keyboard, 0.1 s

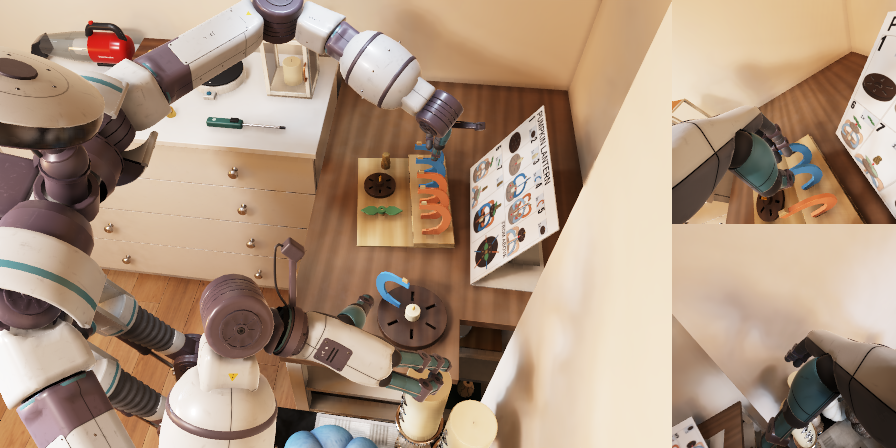R 72 727 368, 55 66 51, 67 2 -74, 119, tips 21 -14 152, 30 130 154, 6 130 155. L 237 1067 1092, 0 100 0, -4 0 -100, 22, tips 21 -37 153, 34 -79 155, 9 -79 155. Base. Camera 1253, -2 79 62, 100 3 0

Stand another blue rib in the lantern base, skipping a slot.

-
